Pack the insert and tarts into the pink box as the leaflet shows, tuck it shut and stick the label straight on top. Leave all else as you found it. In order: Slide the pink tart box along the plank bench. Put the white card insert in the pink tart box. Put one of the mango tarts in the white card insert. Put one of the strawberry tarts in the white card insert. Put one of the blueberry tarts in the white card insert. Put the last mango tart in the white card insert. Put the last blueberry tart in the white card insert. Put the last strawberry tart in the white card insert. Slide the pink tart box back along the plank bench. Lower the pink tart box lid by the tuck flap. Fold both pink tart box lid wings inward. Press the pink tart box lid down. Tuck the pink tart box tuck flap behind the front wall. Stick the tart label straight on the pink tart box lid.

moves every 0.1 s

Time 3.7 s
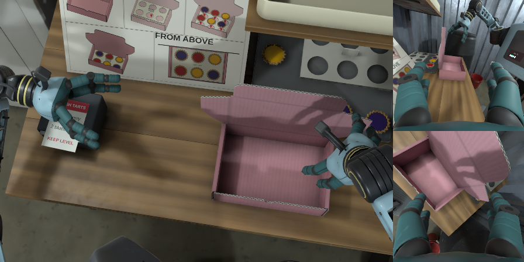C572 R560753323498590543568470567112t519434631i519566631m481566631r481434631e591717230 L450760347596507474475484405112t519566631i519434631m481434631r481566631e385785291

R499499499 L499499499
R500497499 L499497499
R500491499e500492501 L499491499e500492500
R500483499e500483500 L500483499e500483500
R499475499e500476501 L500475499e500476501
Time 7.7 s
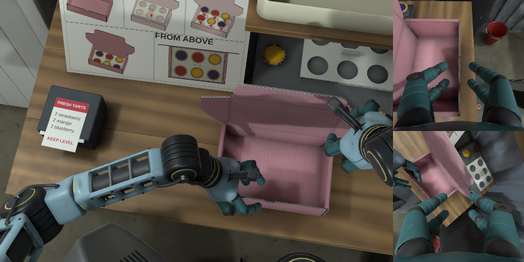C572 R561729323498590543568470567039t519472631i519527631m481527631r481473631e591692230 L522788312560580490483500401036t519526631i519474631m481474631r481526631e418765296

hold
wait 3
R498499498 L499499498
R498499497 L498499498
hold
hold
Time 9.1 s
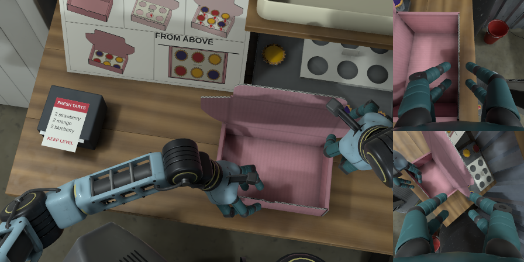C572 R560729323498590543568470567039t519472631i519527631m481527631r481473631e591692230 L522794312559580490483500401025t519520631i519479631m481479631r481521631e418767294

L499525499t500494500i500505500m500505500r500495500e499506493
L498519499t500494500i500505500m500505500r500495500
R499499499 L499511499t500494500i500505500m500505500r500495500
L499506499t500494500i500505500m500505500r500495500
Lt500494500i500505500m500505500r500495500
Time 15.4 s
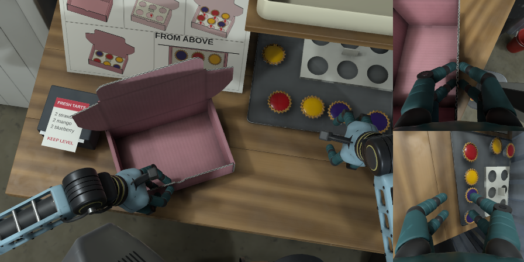C572 R571786342487589544525460588039t519472631i519528631m481528631r481472631e584759244 L476801318557580520532501405002t519507631i519489631m481489631r481507630e377768272

R506514541 L500494499t500514500i500487500m500488500r500514501
R507515547 L500485499t500519500i500483500m500483500r500520501
R507514551 L498471499t500515500i500488500m500488500r500515501
R508512552 L496459499t500507500
R508509553 L485457501500502498500
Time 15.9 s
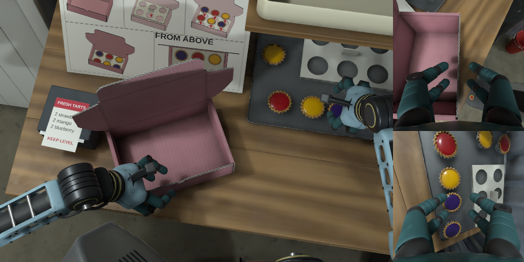C572 R574793364487589543525461589039t519472631i519528631m481528631r481472631e588756263 L475790318557580520532501405035t519526631i519474631m481474631r481525631e377767275

R508506553 L469462503501503496500e474480495
R507504554 L453473505501505495500r500501500e460472480
R507503554 L444482506501505493500
R506503551 L440487507501506493500
R506503546 L439489507502506493500
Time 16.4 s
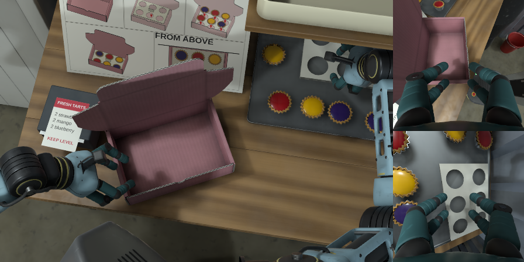C572 R579795388486589543525461589039t519472631i519528631m481528631r481472631e581755286 L454780321565574516525499403036t519526631i519474631m481474631r481526631e360753267

R505502537 L439490507502506493500
R503501527 L439490507502505492500
R501500515 L443490507502505493500
L448491507502505494500
R500500501 L459493506502504495500
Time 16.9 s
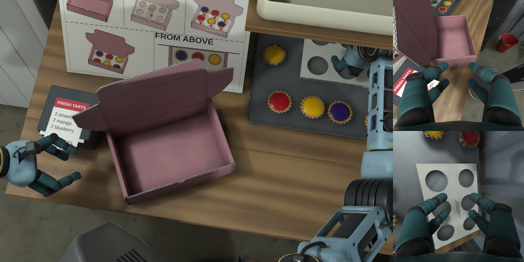C572 R580796397487589544525460588039t519472631i519528631m481528631r481472631e575752297 L429775324574566512517500401036t519526631i519474631m481474631r481526631e348732253

L471495504
L484497502501501498500
hold
L497500499
hold
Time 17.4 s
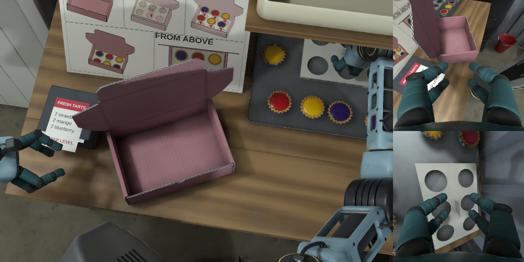C572 R580796397487589544525460588039t519472631i519528631m481528631r481472631e575752297 L423774325576564512515501401036t519526631i519474631m481474631r481526631e347727251

hold
Rt500504500i500504500m500504500r500502500
Rt500519500i500505500m500505500r500509502
Rt500522498r500517497
Rt500521496r500517496
Rt500512496r500518494
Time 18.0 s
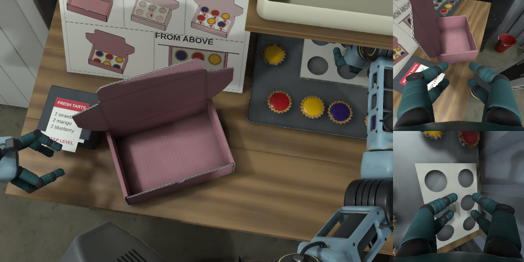C572 R580796397487589544525460588022t519494630i519532631m481532631r481486630e575752297 L423774325576564512515500401036t519526631i519474631m481474631r481526631e347727251

Rr500515495
Rr500511496
hold
hold
R499504499
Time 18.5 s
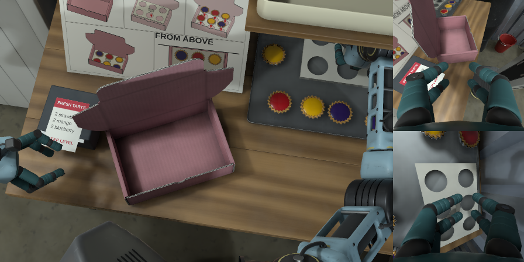C572 R580796397487589544525460588017t519499627i519532631m481532631r481501625e575752297 L423774325576564512515500401036t519526631i519474631m481474631r481526631e347727251

R499509499
R499514499
R499515499
R500515500
R500512501
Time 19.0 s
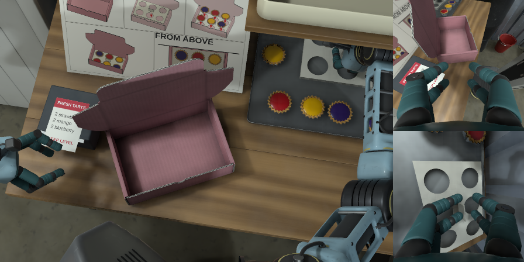C572 R580802397487589544525460588017t519499627i519532631m481532631r481501624e573754298 L423774325576564512515500401036t519526631i519474631m481474631r481526631e347727251

R500508501
R500503501
hold
hold
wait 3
R501500499
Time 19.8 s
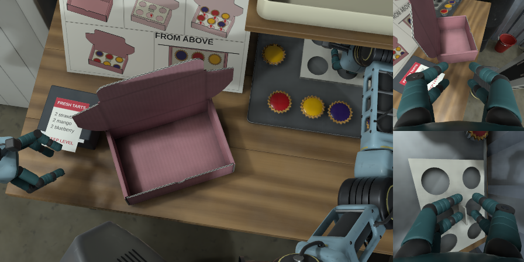C572 R580804398487589544525460588017t519499627i519532631m481532631r481501624e572754299 L423774325576564512515500401036t519526631i519474631m481474631r481526631e347727251

hold
hold
hold
Rm500492500r500502498
Rm500488501
Rm500488501r500502499
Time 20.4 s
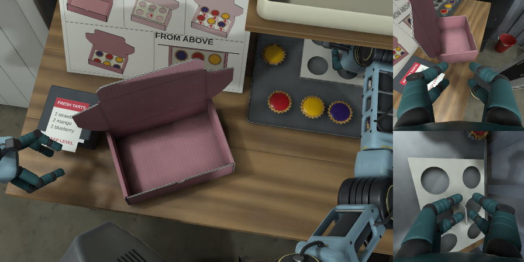C572 R580805398487589544525460588017t519499627i519532631m481525632r481503623e572754299 L423774325576564512515500401036t519526631i519474631m481474631r481526631e347727251

Rm500488500
Rm500491499
hold
Rm500493499
Rm500490498r500501499
Rm500488497
Rm500487496r500502498
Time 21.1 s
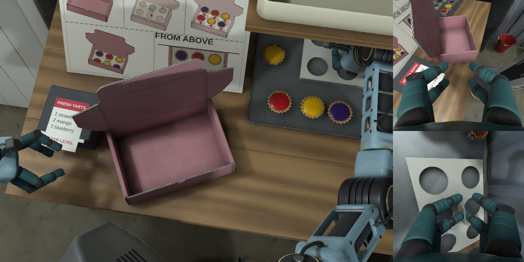C572 R580804398487589544525460588017t519499627i519532631m481515632r481502624e572754299 L423774325576564512515500401036t519526631i519474631m481474631r481526631e347727251

Rm500487494r500504497
Rr500506497
hold
R500499499
R500494499
R500489498
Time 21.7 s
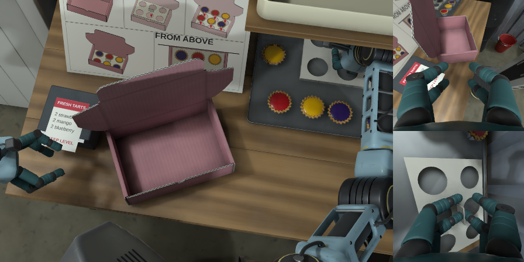C572 R580804398487589544525460588017t519499627i519532631m481514631r481502623e573754299 L423774326576564512515500401036t519526631i519474631m481474631r481526631e347727251

R500482494
R499479490 L500499498
R499480488
R499484487
R499490491
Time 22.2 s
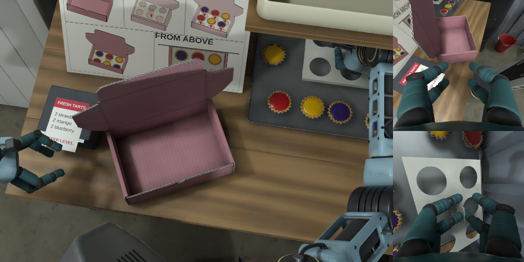C572 R580796394487589544525460588017t519499627i519532631m481514631r481502623e576754294 L423774325576564512515500401036t519526631i519474631m481474631r481526631e347726251

R500494495
hold
hold
hold
R497499491501499500500
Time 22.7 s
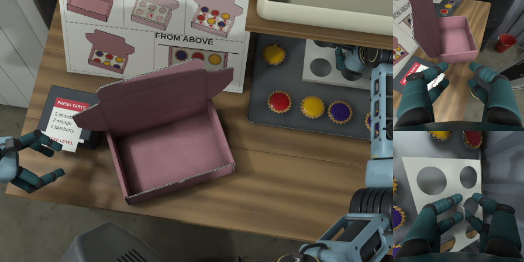C572 R580795394487589544525460588017t519499627i519532631m481514631r481502623e577753294 L423774325576564512515500401036t519526631i519474631m481474631r481526631e347726251

R494498482
R489496469501498500500
R486494458502497500500
R482493448502496500500
R480492443502496500500
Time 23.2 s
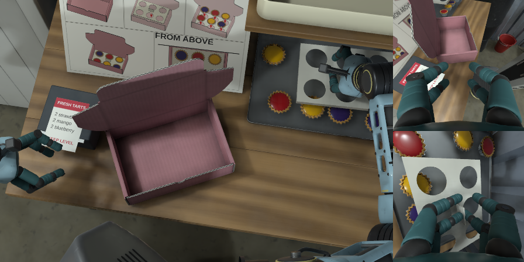C572 R574793377486587547521457588017t519499627i519532631m481514631r481502623e584756279 L423774325576564512515500401036t519526631i519474631m481474631r481526631e347726251

R476491441502495500500
R472490443501493501500
R465488449501491501500
R460486455500489501500
R454484461500488500500
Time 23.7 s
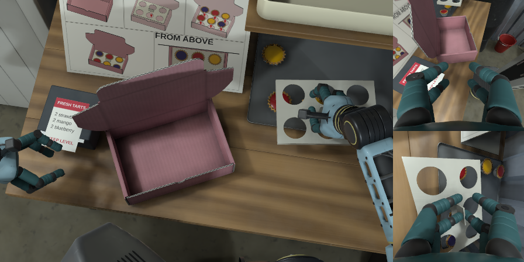C572 R559788355481586547511454588017t519500627i519532631m481514631r481502623e589755257 L423774325576564512515500401036t519526631i519474631m481474631r481526631e347727251

R451483466499487500500
R447484470499487500500
R445486474499487501500
R442490478499489501500e497503515
R440494482500492501500e494506523
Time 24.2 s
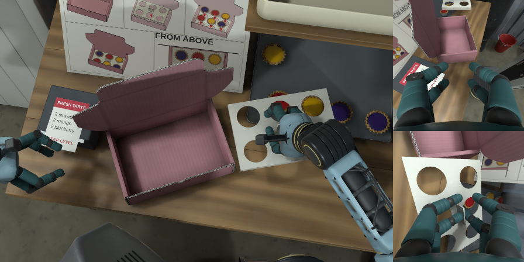C572 R534782343473586542495455589017t519500627i519532631m481514631r481502623e589755257 L423774325576564512515500401036t519526631i519474631m481474631r481526631e347727252

R438497485500494501500e489511530
R438498487500495501500e483517534
R438498488500495501500e474522536
R438499488500495501500e466525536
R437499488500495501500e460526534
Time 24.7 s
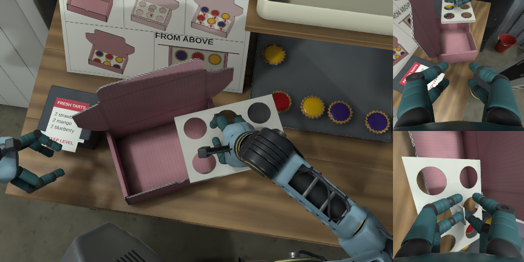C572 R507782339470587540489455588017t519500627i519532631m481514631r481502623e580763272 L423774325576564512515500401036t519526631i519474631m481474631r481526631e347727252

R437499488500495501500
R439501488500495501500
R442503490
R451505492
R462505495
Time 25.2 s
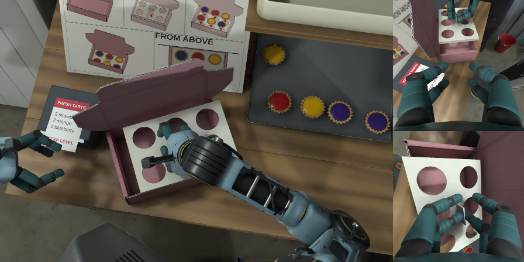C572 R481783335468587539485455588017t519500627i519532631m481514631r481502623e560772285 L423774325576564512515500401036t519526631i519474631m481474631r481526631e347727251

R478504497
R491502498
hold
hold
R501499499
hold
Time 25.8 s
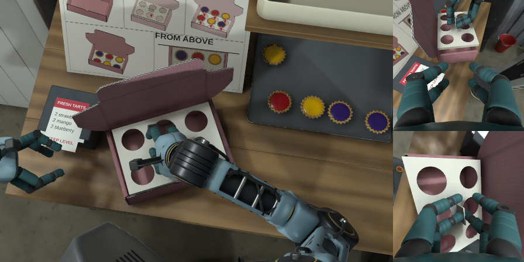C572 R477784335468586539485455588017t519500627i519532631m481514631r481502623e556774286 L423774325576564512515500401036t519526631i519474631m481474631r481526631e347727251

hold
hold
hold
R502500499
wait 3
R500506503
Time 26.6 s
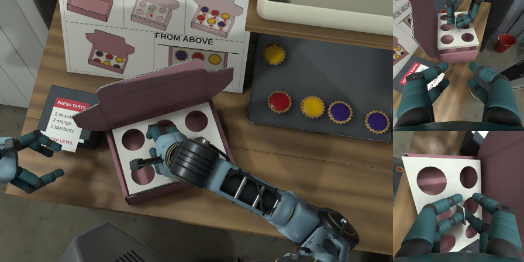C572 R477784335467586539485455588017t519500627i519532631m481514631r481502623e556774286 L423774325576564512515500401036t519526631i519474631m481474631r481526631e347727251

R498514507
R498523506501499500500
R499530503
R501535501
R501537500500500500500
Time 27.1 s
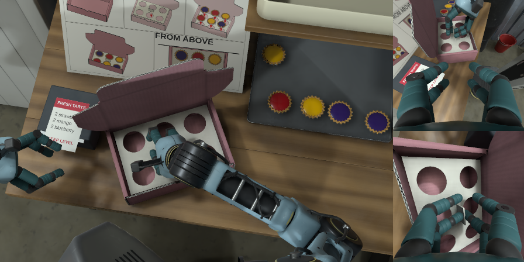C572 R476796337468586539484454588017t519500627i519532631m481514631r481502623e557774283 L423774325576564512515500401036t519526631i519474631m481474631r481526631e347727251

R501533499
R501526499
R501515499
hold
hold
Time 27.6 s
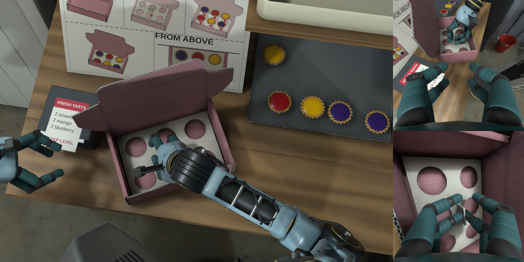C572 R476805337468586539484455588017t519500627i519532631m481514631r481502623e559775279 L423774325576564512515500401036t519526631i519474631m481474631r481526631e347727251

hold
Rt500508495i500506500m500509500r500493505
Rt500512491m500514501r500491506
Rm500514501r500488506
Rm500515501r500492505
Rt500502499m500514499r500499501
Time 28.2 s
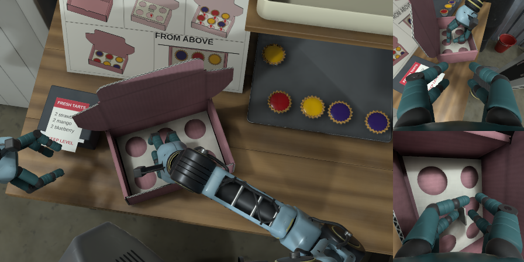C572 R476805337468586539484455588011t519511619i519538631m481528632r481492629e559775279 L423774325576564512515500401036t519526631i519474631m481474631r481526631e347727251

Rm500511499r500503500
Rm500506499r500504499
hold
hold
R501491499
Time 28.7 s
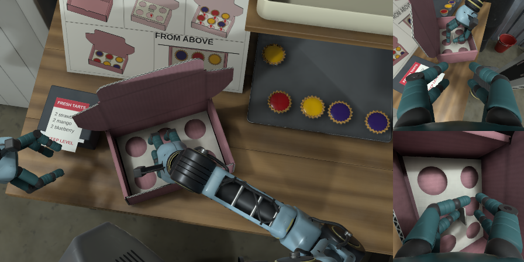C572 R476805337468586539484455588010t519512619i519538631m481539631r481495629e559775279 L423774325576564512515500401036t519526631i519474631m481474631r481526631e347727251

R501480499
R501466500
R503456500
R511452501499503501500
R522454502498506502500
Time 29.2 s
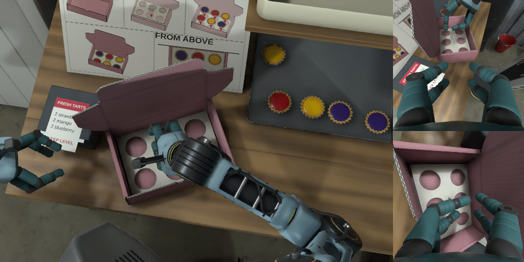C572 R478788337468586539486455588010t519512619i519538631m481539631r481495629e557774284 L423774325576564512515500401036t519526631i519474631m481474631r481526631e347727251

R538468505497511504500
R552485508496515505500
R560497510495518506500
R561501511495519506500
R557502513495520506500
